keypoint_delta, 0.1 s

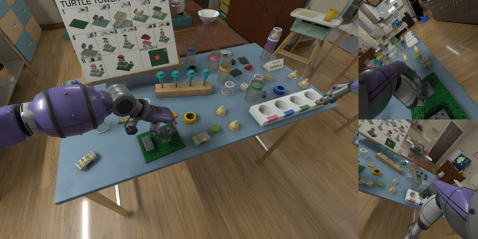R 370 291 228, 0 100 0, -8 0 100, 96, tips 15 -12 123, 21 106 124, 4 106 125, -13 107 122. L -56 499 328, -1 100 -1, -92 -1 -40, 26, tips 16 -24 124, 24 -66 126, 7 -65 126, -10 -42 56. Base. Head 0 52. Camera 1313, 0 79 61, 100 0 0

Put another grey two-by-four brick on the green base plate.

R500500500t500500500i500500500m500500500r500500500 L498503500515500506488499494t501481495i498510497m499511496r500500500 E499499
